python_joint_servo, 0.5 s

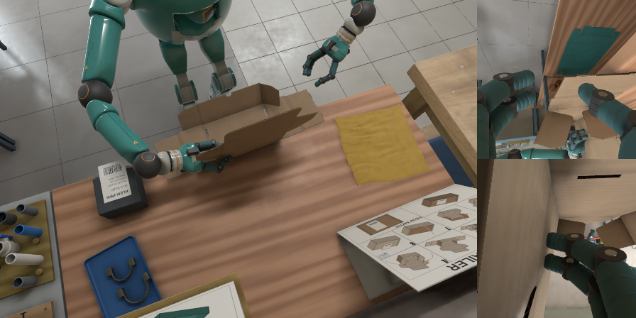R joints 89 52 -38 63 -53 71 16, 657 -87 841, 3 92 -39, -100 2 -3, 0, tips 0 -19 143, 12 -3 142, -12 -7 141. L joints 89 107 -67 109 -43 51 11, 495 303 815, 20 -60 -77, 98 11 16, 42, tips 0 30 145, 12 -29 147, -12 -29 147. Torso joints 305. Base. Camera 975 -185 1646, -33 14 -93, 38 93 1
right.servo_j([1.547, 0.903, -0.655, 1.096, -0.918, 1.242, 0.271])
right.gripper.move(0.000)
right.move_thumb(0.000, -0.019, 0.143)
right.move_index(0.012, -0.003, 0.142)
right.move_middle(-0.012, -0.007, 0.141)
left.servo_j([1.547, 1.874, -1.169, 1.906, -0.754, 0.890, 0.194])
left.gripper.move(0.042)
left.move_thumb(0.000, 0.030, 0.145)
left.move_index(0.012, -0.029, 0.147)
left.move_middle(-0.012, -0.029, 0.147)
torso.move(0.305)
base.move(0.000, 0.000, 0.000)

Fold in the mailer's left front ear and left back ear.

right.servo_j([1.540, 0.890, -0.670, 1.081, -0.928, 1.250, 0.268])
right.move_thumb(0.000, 0.005, 0.132)
right.move_index(0.012, -0.014, 0.136)
right.move_middle(-0.012, -0.017, 0.135)
left.servo_j([1.600, 1.815, -1.118, 2.078, -1.046, 0.839, 0.571])
left.gripper.move(0.062)
left.move_thumb(0.000, 0.040, 0.145)
left.move_index(0.012, -0.039, 0.147)
left.move_middle(-0.012, -0.038, 0.147)
